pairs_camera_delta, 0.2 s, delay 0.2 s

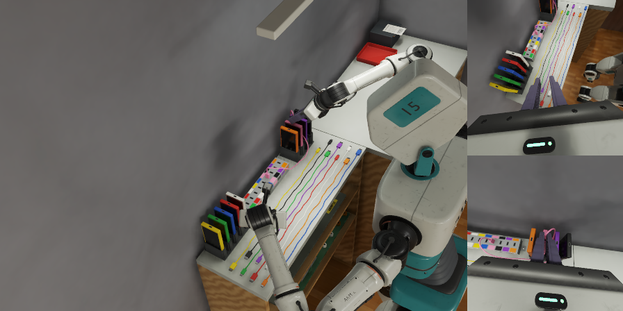R 224 -137 1983, -48 28 83, 55 -64 53, 6. L 100 200 1611, 13 16 98, 99 3 -13, 24. Base. Camera 1544, -11 -68 -72

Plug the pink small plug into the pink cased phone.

R: position x=-1 y=+1 z=+1 grip=+15 | L: position x=+0 y=+0 z=+0 | base forward=+0 left=+0 turn_left=+0.0
